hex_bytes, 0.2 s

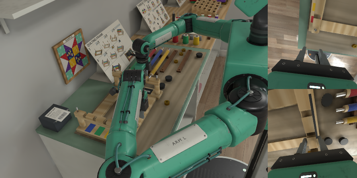R -18 744 1041, 0 100 0, 44 0 90, 40. L -49 666 643, 0 100 0, 46 0 89, 46. Base. Camera 1677, -6 61 79, 99 10 0

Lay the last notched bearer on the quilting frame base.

8008008008008008008F280080080080080080095C800800800
